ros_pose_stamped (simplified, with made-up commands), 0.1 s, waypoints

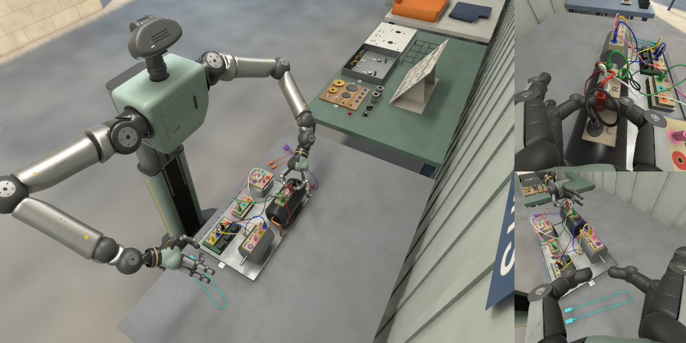R 430 -322 253, 44 75 -49, 87 -50 3, 21, tips 0 -20 129, 23 102 129, 0 18 130, -23 101 130. L 513 144 138, 17 -86 -48, -98 -17 -4, 6, tips 0 13 129, 23 -78 145, 0 -11 131, -23 -78 145. Base. Camera 905 -640 1247, -38 54 -75, 84 55 -4
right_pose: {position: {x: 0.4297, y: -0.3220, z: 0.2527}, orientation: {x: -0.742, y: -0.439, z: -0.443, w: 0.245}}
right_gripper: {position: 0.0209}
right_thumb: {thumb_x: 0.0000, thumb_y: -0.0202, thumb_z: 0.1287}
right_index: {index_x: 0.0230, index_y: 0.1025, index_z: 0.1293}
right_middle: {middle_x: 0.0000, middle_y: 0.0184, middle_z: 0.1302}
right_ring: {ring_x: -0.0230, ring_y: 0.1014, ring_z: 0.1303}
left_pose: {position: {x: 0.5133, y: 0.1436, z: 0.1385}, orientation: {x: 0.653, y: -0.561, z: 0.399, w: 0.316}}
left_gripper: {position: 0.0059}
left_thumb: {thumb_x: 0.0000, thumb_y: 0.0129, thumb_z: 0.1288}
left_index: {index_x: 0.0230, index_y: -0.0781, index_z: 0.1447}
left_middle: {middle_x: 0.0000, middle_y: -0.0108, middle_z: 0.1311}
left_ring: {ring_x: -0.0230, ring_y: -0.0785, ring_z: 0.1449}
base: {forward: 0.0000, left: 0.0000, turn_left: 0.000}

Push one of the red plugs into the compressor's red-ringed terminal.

right_pose: {position: {x: 0.4319, y: -0.3221, z: 0.2516}, orientation: {x: -0.745, y: -0.432, z: -0.443, w: 0.248}}
right_gripper: {position: 0.0210}
right_thumb: {thumb_x: 0.0000, thumb_y: -0.0202, thumb_z: 0.1291}
right_index: {index_x: 0.0230, index_y: 0.1023, index_z: 0.1286}
right_middle: {middle_x: 0.0000, middle_y: 0.0185, middle_z: 0.1301}
right_ring: {ring_x: -0.0230, ring_y: 0.1032, ring_z: 0.1286}
left_pose: {position: {x: 0.5132, y: 0.1438, z: 0.1282}, orientation: {x: 0.656, y: -0.560, z: 0.394, w: 0.317}}
left_gripper: {position: 0.0000}
left_thumb: {thumb_x: 0.0000, thumb_y: -0.0091, thumb_z: 0.1119}
left_index: {index_x: 0.0230, index_y: -0.0789, index_z: 0.1447}
left_middle: {middle_x: 0.0000, middle_y: 0.0232, middle_z: 0.0994}
left_ring: {ring_x: -0.0230, ring_y: -0.0789, ring_z: 0.1447}
base: {forward: 0.0000, left: 0.0006, turn_left: 0.000}
